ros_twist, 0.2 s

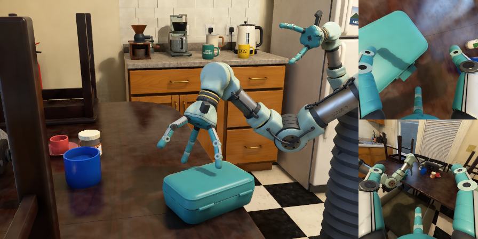R 418 -94 360, 28 96 -7, 90 -29 -34, 142, tips 0 -82 147, 71 41 147, -71 41 147. L 499 532 105, 3 62 -79, 49 67 55, 142, tips 0 78 147, 77 -53 140, -67 -39 147. Camera 56 1215 464, 54 -79 -30, -83 -56 0

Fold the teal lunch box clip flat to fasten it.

right_twist: {linear: {x: 0.000, y: 0.000, z: 0.000}, angular: {x: 0.00, y: 0.00, z: 0.00}}
right_gripper: {position: 0.142}
right_thumb: {thumb_x: 0.000, thumb_y: 0.000, thumb_z: 0.000}
right_index: {index_x: 0.000, index_y: 0.000, index_z: 0.000}
right_middle: {middle_x: 0.000, middle_y: 0.000, middle_z: 0.000}
left_twist: {linear: {x: 0.042, y: -0.117, z: 0.154}, angular: {x: 0.00, y: 0.00, z: 0.00}}
left_gripper: {position: 0.142}
left_thumb: {thumb_x: 0.000, thumb_y: 0.020, thumb_z: -0.004}
left_index: {index_x: -0.047, index_y: 0.067, index_z: 0.041}
left_middle: {middle_x: 0.000, middle_y: 0.000, middle_z: 0.000}
